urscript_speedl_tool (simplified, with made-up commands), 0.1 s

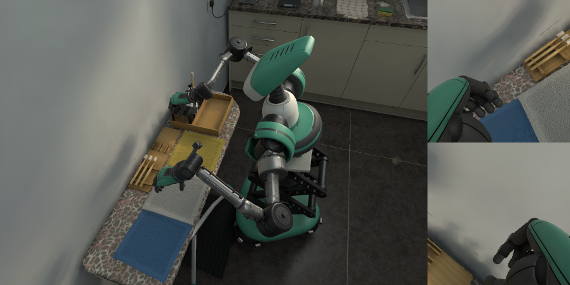R -233 935 997, -28 95 15, -94 -31 18, 8, tips 15 30 125, 16 63 125, 6 44 75, -10 40 66, -21 39 60. L -198 887 544, -1 100 0, 95 1 -30, 59, tips 15 -10 124, 21 -84 125, 4 -84 125, -12 -84 122, -28 -86 109. Base. Camera 1903, -4 76 65, 100 5 0

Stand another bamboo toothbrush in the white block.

right: speedl(in_tool([0.162, 0.040, 0.116, -0.12, 0.43, 0.11]), a=5)
right: rq_move(233)
right: set_thumb([0.000, 0.000, 0.000])
right: set_index([0.000, 0.000, 0.000])
right: set_middle([0.000, 0.000, 0.000])
right: set_ring([0.000, 0.000, 0.000])
right: set_little([0.000, 0.000, 0.000])
left: speedl(in_tool([0.000, 0.000, 0.000, 0.00, 0.00, 0.00]), a=5)
left: rq_move(97)
left: set_thumb([0.000, 0.000, 0.000])
left: set_index([0.000, 0.000, 0.000])
left: set_middle([0.000, 0.000, 0.000])
left: set_ring([0.000, 0.000, 0.000])
left: set_little([0.000, 0.000, 0.000])
set_base([0.000, 0.000, 0.00])
